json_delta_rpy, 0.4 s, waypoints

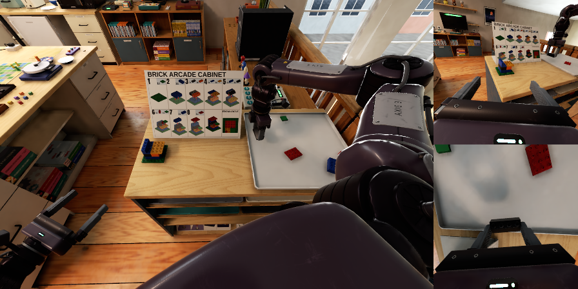R 462 -454 75, -3 -8 -100, -92 38 0, 62. L 461 199 130, 60 -78 -19, -79 -61 0, 110. Base. Head -31 51. Camera 120 -39 614, 54 -32 -78, -51 -86 0

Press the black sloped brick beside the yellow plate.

{"right": {"position": {"x": 26.1, "y": 64.8, "z": 13.4}, "rotation": {"roll": 0.3, "pitch": 0.0, "yaw": 26.3}, "grip": 0.48}, "left": {"position": {"x": 0.0, "y": 0.0, "z": 0.3}}, "head": {"pan": 0.1, "tilt": 0.0}}
